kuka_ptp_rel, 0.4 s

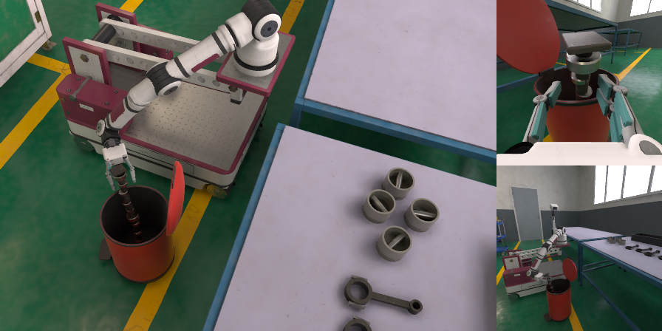R joints 132 110 -26 41 114 101 36, 71 -535 378, 66 -75 -6, -75 -66 -4, 62. Torso joints 124. Camera 698 -1299 1807, -13 57 -81, 94 34 9

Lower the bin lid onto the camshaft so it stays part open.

PTP_REL {A1 -5.48, A2 -15.44, A3 -10.53, A4 23.33, A5 -8.32, A6 -3.23, A7 -4.00}
GRIP(59.3)
